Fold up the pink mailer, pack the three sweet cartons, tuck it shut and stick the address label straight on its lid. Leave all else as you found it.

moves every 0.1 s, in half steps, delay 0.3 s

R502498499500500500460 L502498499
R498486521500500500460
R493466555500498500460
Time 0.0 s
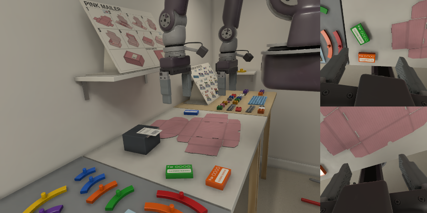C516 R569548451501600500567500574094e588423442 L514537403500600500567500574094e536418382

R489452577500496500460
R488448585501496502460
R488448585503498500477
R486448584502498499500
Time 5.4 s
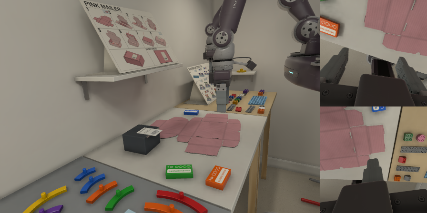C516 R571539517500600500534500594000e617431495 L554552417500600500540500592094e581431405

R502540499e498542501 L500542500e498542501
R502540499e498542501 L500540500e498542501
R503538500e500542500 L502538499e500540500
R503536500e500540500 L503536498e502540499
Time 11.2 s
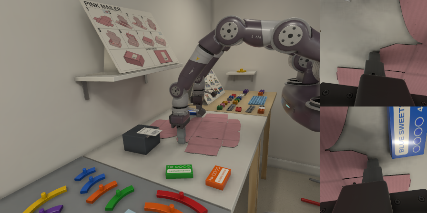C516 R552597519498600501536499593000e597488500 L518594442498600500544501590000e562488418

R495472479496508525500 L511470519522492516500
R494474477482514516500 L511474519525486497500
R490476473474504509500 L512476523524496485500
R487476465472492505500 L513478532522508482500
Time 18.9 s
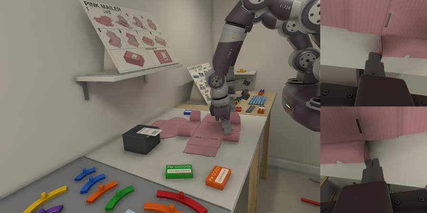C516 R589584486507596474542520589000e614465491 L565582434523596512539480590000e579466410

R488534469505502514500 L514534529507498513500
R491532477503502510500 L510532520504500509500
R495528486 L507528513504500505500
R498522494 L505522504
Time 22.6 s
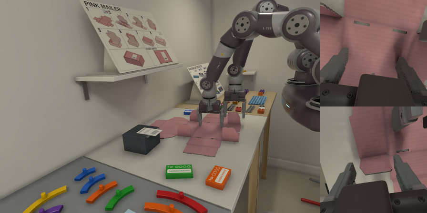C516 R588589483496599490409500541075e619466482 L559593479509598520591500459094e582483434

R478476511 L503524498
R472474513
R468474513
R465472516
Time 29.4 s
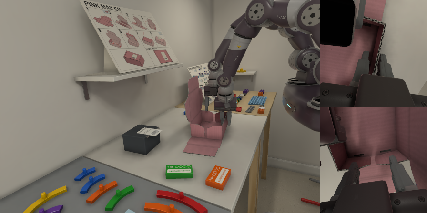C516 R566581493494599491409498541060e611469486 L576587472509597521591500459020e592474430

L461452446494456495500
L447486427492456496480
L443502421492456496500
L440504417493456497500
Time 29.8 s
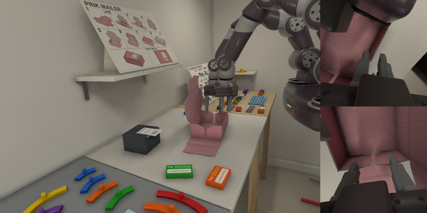C516 R565581492494599491409498541060e611469486 L574570469505598519599498487020e597461422

L442506416492456499500
L443506418490458497500
L442506416490456497500
L440508417492456499500
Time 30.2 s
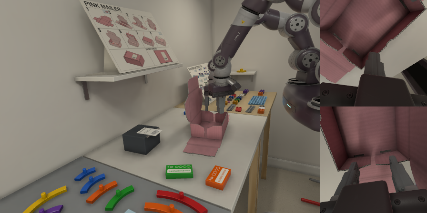C516 R565581492494599491409498541060e611469486 L561568450501599516597495523000e592459412

L440514420493456497500
L438522424493456497500
L436532428492456499500
L436540432492456499500
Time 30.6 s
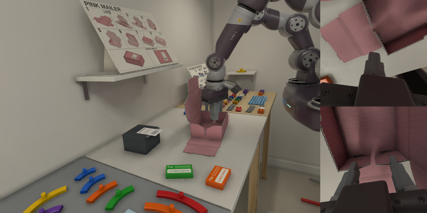C516 R565581492494599491409498541060e611469486 L550569435499599511587495550000e588459407

L441552439492456499500
L449562446492456499500
L467558465492456499500
L484548482493460497500
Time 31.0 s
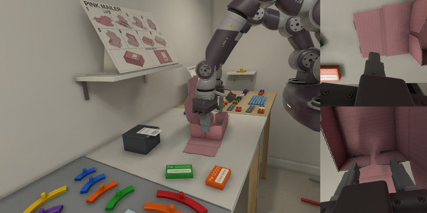C516 R565581492494599491409498541060e611469486 L537575419499600506566496575000e578464402

L494530492494474499500
hold
hold
hold
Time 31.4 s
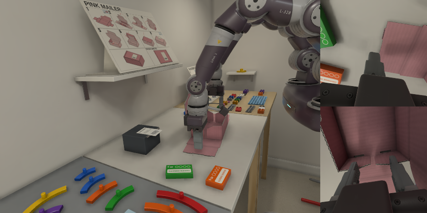C516 R565581492494599491409498541060e611469486 L530588411500600501537499593000e567474400

hold
hold
L495502504
hold
hold
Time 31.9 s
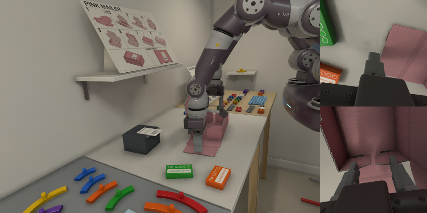C516 R565581492494599491409498541060e611469486 L530588411500600500535500594000e567474401

hold
L495516506500504500500
L491530509500506500500
L492528506500504500500
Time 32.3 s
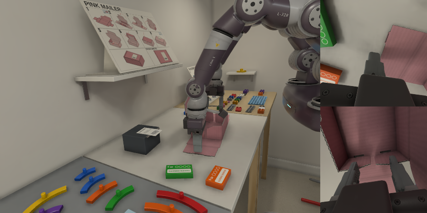C516 R565581492494599491409498541060e611469486 L530588411500600500535500594000e567475401

L497520502
L498514501
L500510503
L503504510
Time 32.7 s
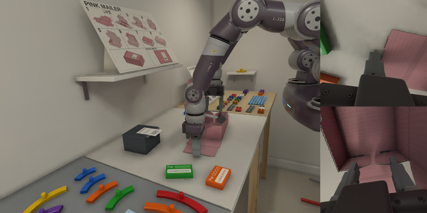C516 R565581492494599491409498541060e611469486 L528593412500600500538500592000e565478402

L507502517
L506500515
L501496509500500497500
L499488506494500485500
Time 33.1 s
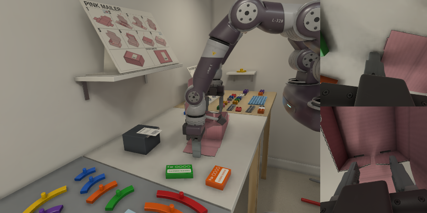C516 R565581492494599491409498541060e611469486 L529595413500600500538500592000e564480402

L500480507489500471500
L503476510487500465500
L504474512488500467500
L503472515502508476500
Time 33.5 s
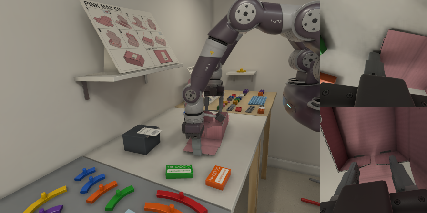C516 R565581492494599491409498541060e611469486 L530592414510599495539500592000e563481404

L503472518519514486500
L509466526533504498500
L515460538542490507520
L521462546544488513500
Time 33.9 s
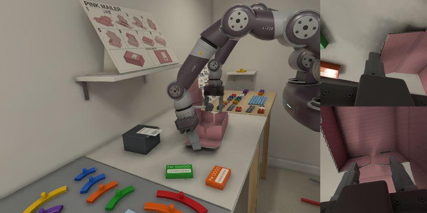C516 R565581492494599491409498542060e611469486 L530587415526596493543495590000e560483405

Re490514503 L522470548539492514540e528454480
L522474551525494511530
L523474555510496507538
L524478557499500506500
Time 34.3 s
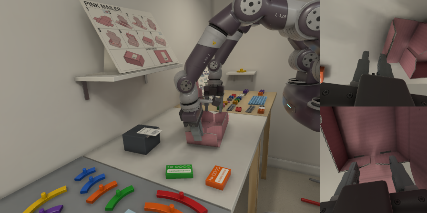C516 R565581492494599491409498541060e611469486 L534579423520595523541471587034e565475400

L524484557494500505506
L526496560491500504500
L527508565489502505500
L525524558492502503500
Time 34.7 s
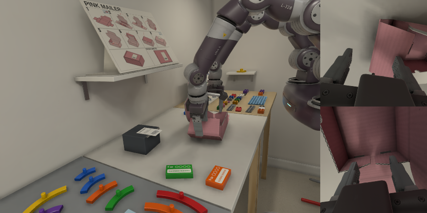C516 R565581492494599491409499541060e611469486 L540574435513595528541469586085e573467404

L521534549494500502491
L516536535486500505500
L512532526479500508476
L505532514475500510500
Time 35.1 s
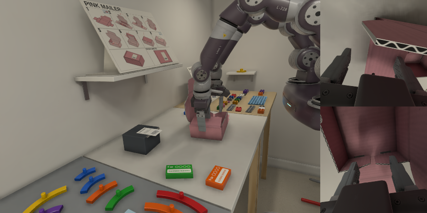C516 R565581492494599491409499541060e611469486 L545577446510597523542475587085e576467411

L498540501475500510492
L496544495481502508500
L495544494489502505490
L494528492495500504500
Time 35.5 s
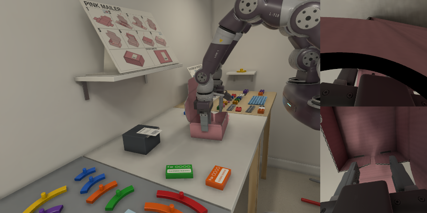C516 R565581492494599491409498541060e611469486 L547583451503600508543492590044e577471420

L493516490498500501490
L495506489498500501488
L494502492500500500490
L495500494499500498477
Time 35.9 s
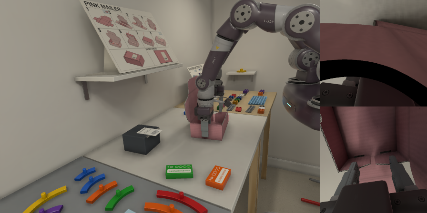C516 R565581492494599491409499541060e611469486 L546591449500600501543500590025e576476425

hold
hold
L496506498500500500497
L495512496
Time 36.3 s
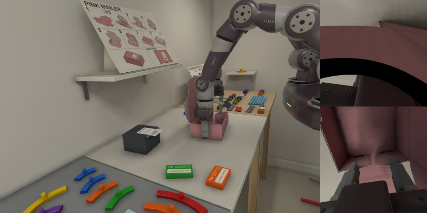C516 R565581492494599491409498541060e611469486 L546591448500600500543500590013e575476424

L496518495
L495522494
L495528494
L496528495
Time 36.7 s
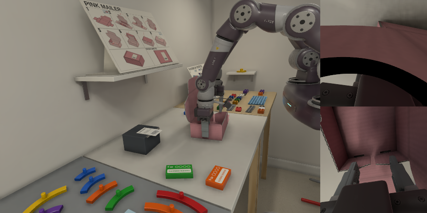C516 R565581492494599491409498541060e611469486 L545591448499600500543500590014e575477424

L498524494
L498520494
hold
hold
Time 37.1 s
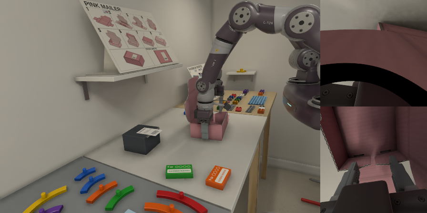C516 R565581492494599491409499541060e611469486 L545593448499600501543500590014e574478425

hold
L499510496499500498490
L500504497
L502502499
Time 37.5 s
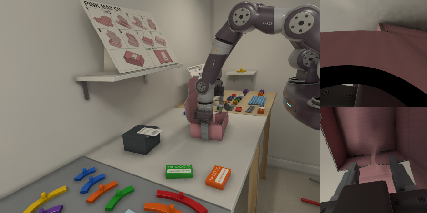C516 R565581492494599491409499541060e611469486 L545594448499600501543500590014e574478425

L500500500
hold
hold
hold
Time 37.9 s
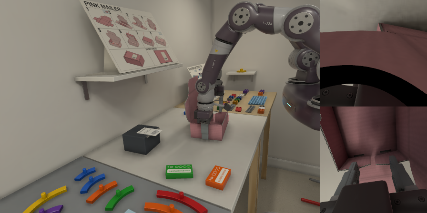C516 R565581492495599491409499541060e611469486 L545594448499600501543500590013e574478425

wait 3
L500498500499500498510
L500492500499500498509
L497486502502500503500
L481488508515500521500
L471490518530502538500
L472492515528502539500
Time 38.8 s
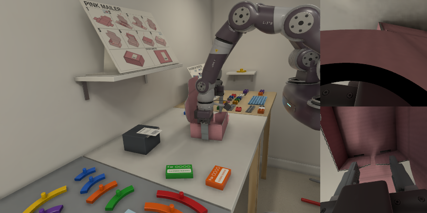C516 R565581492495599491409499541060e611469486 L545593448499600500543500590022e574478424

L475494510521502532500
L480494510517502527500
L480492510518500532500
L483490510520500542500
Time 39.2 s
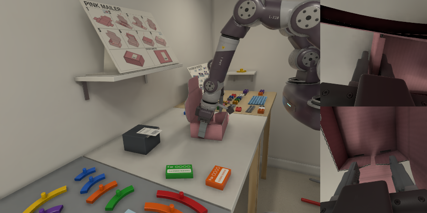C516 R565581492495599491409499541060e611469486 L540590450476595518545494589022e578474421

L489488508518498546500
L494492502505494534500
L497498500496490518490
hold
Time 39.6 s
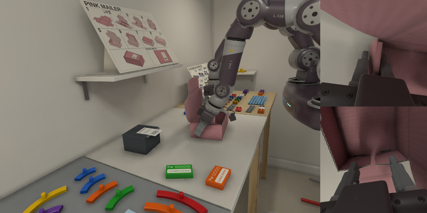C516 R565581492495599491409499541060e611469486 L537589452455584530547493588022e580475421

L498502501498498501500
hold
hold
hold
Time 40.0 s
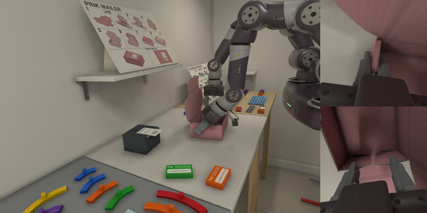C516 R565581492495599491409499541060e611469486 L536588452441575529543500590014e582478425

L500510503
L498516504
L500524503499500498497
L500526503
L500524503
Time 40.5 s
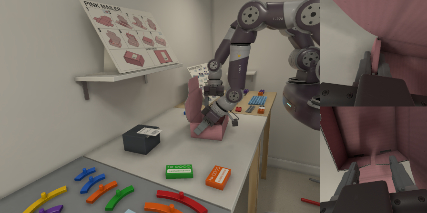C516 R565581492494599491409499541060e611469486 L536588452440575528543500590014e582478425

L500526503
L500526503
L498524504501500502508
L498522504502500503507
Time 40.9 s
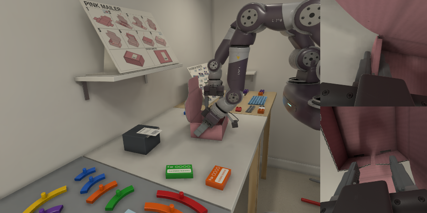C516 R565581492494599491409498541060e611469486 L536590452441576528543500590014e581479426

hold
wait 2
R508498504498506497500 L497514502
R517474513498514497496 L497506502501500504512
R521466529500532497500 L497494502
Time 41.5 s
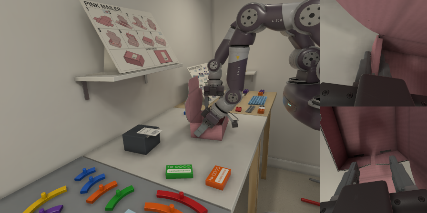C516 R565581492494599491409499541060e611469486 L536590452442577528543500590014e581479425

R527470545500550497496 L497484502504502505500
R531484554502558496496 L498486501507506500500
R531494557502560496496 L502494499510508490500
R529500558502560496496 L506506495499506471500
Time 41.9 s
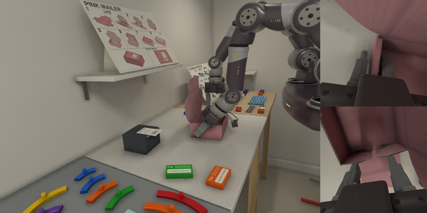C516 R568577496495600491415500552056e615466487 L536590452442577527543500590026e582479425

R528502556501560494500 L513512493484504455500
R526508550501554494496 L518512487476500453500
R522512544502546496500e501506512 L524510485475498459500e480488510
R522516541503544498496 L528508487474498460500
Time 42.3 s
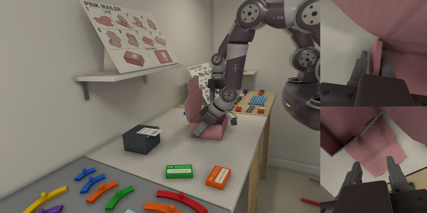C516 R574575508495600494446502584048e619463492 L536589452451581532547493588026e580476421

R523526542502552496500 L534510483467498455500
R522538544502558496496 L532510482468498459496
R518546539502560496500 L520508490481500474500
R515548528502560496496 L508510497494500492496
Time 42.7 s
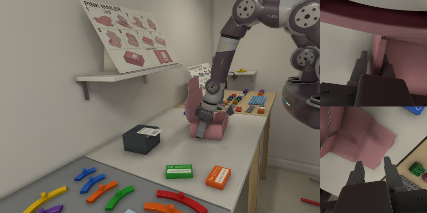C516 R580578519496600497485502599040e620466499 L542591449484598512544496590026e575474423

R510542517502560496500 L503508498
R506530508503552498496 L502504499500500500496
R503514500502530499500
R502502499500510500496 L502502499500500500496
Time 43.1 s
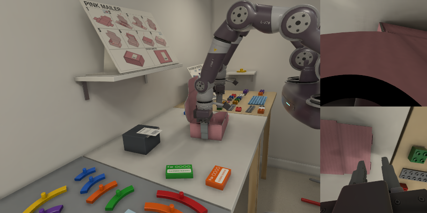C516 R583587527499600499525502597032e618471504 L545593448500600500543500590018e574477425

L500510497
R502498499500498500496 L500516497
hold
R499500498500500500496
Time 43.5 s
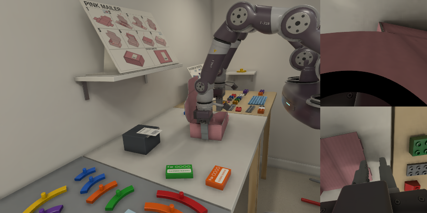C516 R584591528500600500548500588024e616474505 L545594448500600500543500590014e573478425

hold
R499498498500500500496 L502514496500500500500
hold
R499498498500500500497
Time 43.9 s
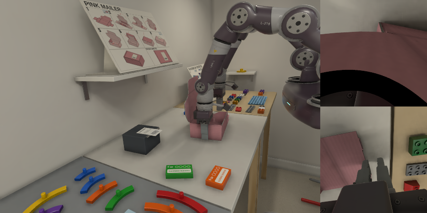C516 R584591528500600499548500588016e616474505 L545594448500600500543500590014e573478425

hold
hold
hold
R499498498
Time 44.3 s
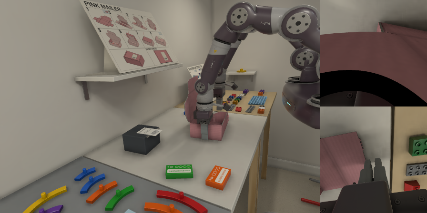C516 R584591528500600499548501588008e616474505 L545594448500600500543500590014e573478425

hold
R499498498502500499503
R500498497502500499503
R500500497501500502497
hold
R499498498500500500500
hold
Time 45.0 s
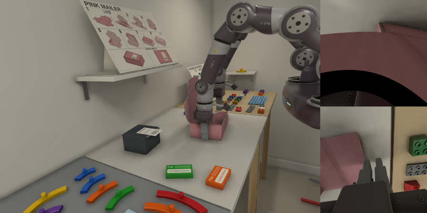C516 R584591528500600500548500588011e616474505 L545594448500600500543500590014e573478425

hold
R499514498500500500495
R499528498
R499528498
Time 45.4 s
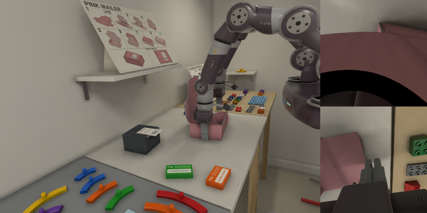C516 R583591528500600500548500588005e616474505 L545594448500600500543500590014e573478425

R500518497
R500512497
R499506498
R496502491
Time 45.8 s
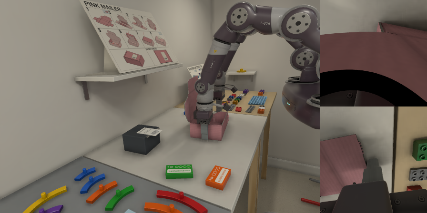C516 R583596528500600500548500588000e613478506 L545594448500600500543500590014e573478425

R492500481
R494498482
R497494490499500498500
R497486492491500487500
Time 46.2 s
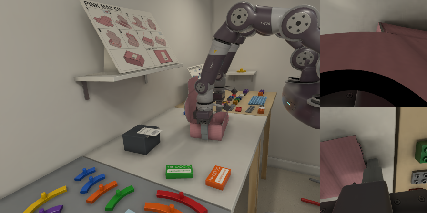C516 R583597527500600500548500588000e613479506 L545594448500600500543500590014e573478425

R496478491484502475500
R496474488482502468500
R495472486481500470500
R493472487478492486500
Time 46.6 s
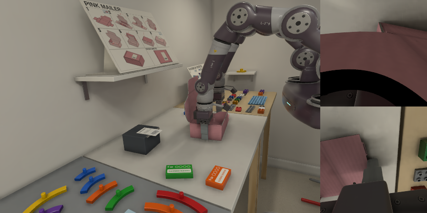C516 R583596526504600498547500588000e612479506 L545594448500600500543500590014e573478425

R493470487476486505500
R491464477476496525500
R486460463478508538520
R482464454482512543500
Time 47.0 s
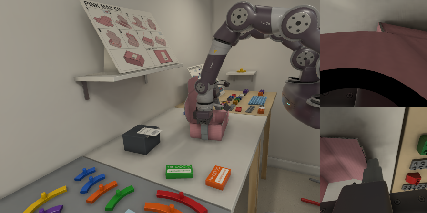C516 R582590524523596485545503589000e608482508 L545594447500600500543500590014e573478425

R479470451486508539540
R477472450494504526530
R474474447501502514532
R475478444504502505500
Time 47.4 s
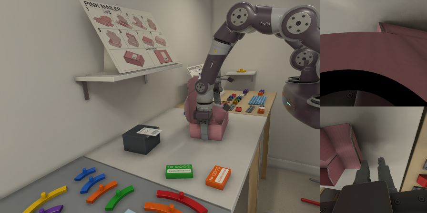C516 R578581517495595470543530586034e618472506 L545594447500600500543500590014e573478425

R475482444506500498506
R472494441508500494500
R471508439511500495500
R473522445508500497500
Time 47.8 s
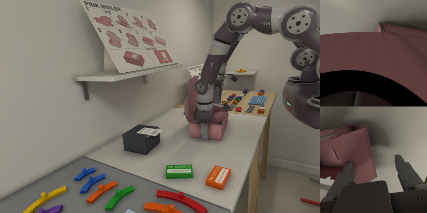C516 R573577507485594471541533585080e619467500 L545594447500600500543500590014e573478425

R479532454505498496491
R484534465513498493500
R488530474520500490476
R493530487523500488500
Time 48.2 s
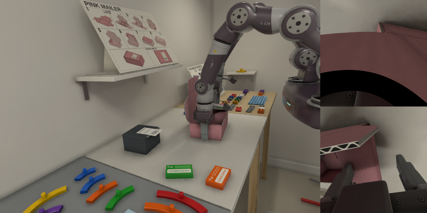C516 R567578495489597477542525587085e614467492 L545594447500600500543500590014e573478425

R500536500523500488492
R502542506519500492500
R504546509512500496490
R504532512
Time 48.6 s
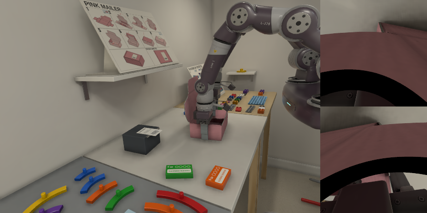C516 R565585489496599490543511590052e608471485 L545594447500600501543500590014e573478425

R507514510502500499488
R507504510
R507502510500500500490
R506502508502500499490
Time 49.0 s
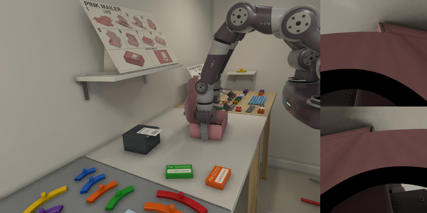C516 R565593490500600500544501590034e603476483 L545594447500600501543500590014e573478425

R505502506503500498492
R504502505502500499492
R502502503500500500493
R502502503500500500494
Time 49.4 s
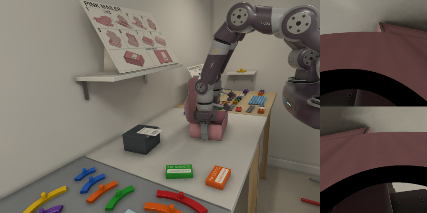C516 R566593492499600499544501590016e603476484 L545594447500600501543499590014e573478425

R502502503500500500494
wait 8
R503502500500500500510
R497504500501500504509
R485500506506500525500
